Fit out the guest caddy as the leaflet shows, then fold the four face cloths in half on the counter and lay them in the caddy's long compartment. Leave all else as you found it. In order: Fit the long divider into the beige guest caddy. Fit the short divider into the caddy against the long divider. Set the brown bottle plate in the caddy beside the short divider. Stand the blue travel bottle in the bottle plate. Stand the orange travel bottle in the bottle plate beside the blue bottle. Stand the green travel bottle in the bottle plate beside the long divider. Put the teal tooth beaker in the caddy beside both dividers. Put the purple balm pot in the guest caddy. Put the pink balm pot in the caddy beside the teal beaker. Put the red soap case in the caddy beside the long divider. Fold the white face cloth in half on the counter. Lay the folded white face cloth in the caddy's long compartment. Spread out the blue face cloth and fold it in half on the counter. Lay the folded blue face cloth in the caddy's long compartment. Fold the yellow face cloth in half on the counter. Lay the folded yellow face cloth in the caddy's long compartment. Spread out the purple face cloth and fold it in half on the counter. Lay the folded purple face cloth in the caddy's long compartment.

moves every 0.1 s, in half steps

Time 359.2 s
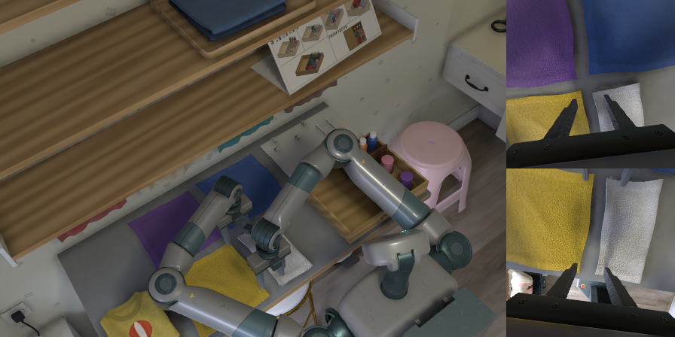C551 R483888451499600499582501557064e539805512 L455888491500600499582501557064e415831417

R545500527498500504492 L540500527498500504491e522490547
R554500530496500505500 L547500530496500505500e527488556
R558502533496500505491 L551500534497500507491e531486558
R559502534496500505500 L554500535
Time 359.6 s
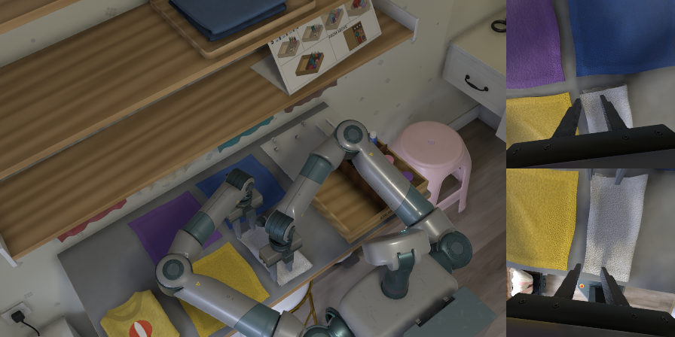C551 R492888456496600497582505557047e547804520 L462888496496600497582505557046e420828425

R559502534498500504491 L554500535499500506491
R559500534498500504500 L554500535498500504500
R559502534498500504494e562504547 L554504535496500505495
R559506534498500504500e563506546 L554508535498500504500
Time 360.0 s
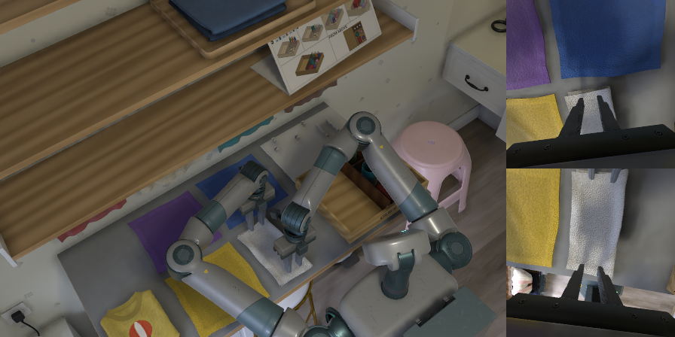C551 R501889462493600496582508557032e557805528 L471889503494600495582508557032e426827435

R556512534e555510539 L550512532
R549518531498500501500e547516535 L546516528
R541518524 L535516523
R530516519 L528516518500500500500
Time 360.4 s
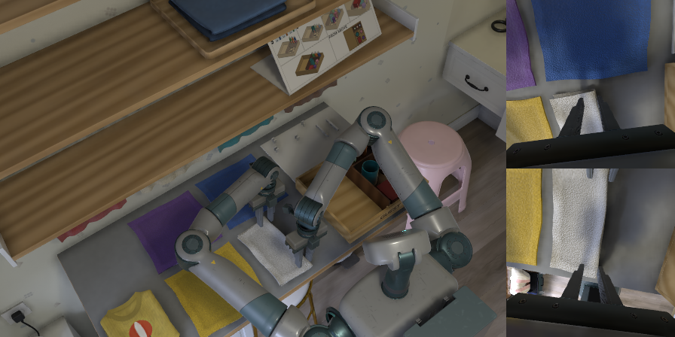C551 R509892467492600495582509557032e566806534 L478892508493600495582509557032e431828443

R521510511 L519510512
hold
hold
hold
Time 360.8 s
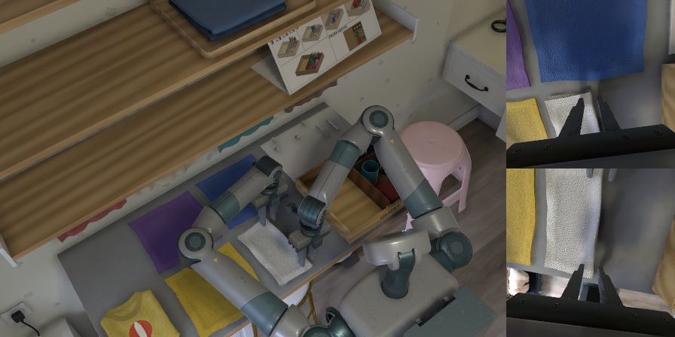C551 R511893468493600495582509557032e568807536 L480893509493600495582509557032e433828446

hold
hold
R499498498
L501498497
hold
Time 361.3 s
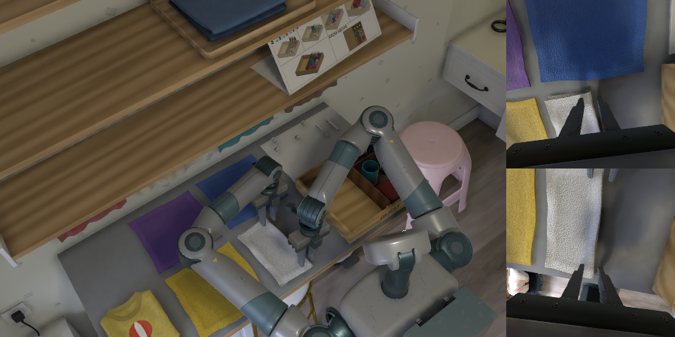C551 R511893468493600495582509557032e568807536 L480893509493600495582509557032e432828445

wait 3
R499500498 L501500497
R499502498 L498502497
R499504498 L497504495
R501506497 L497504495
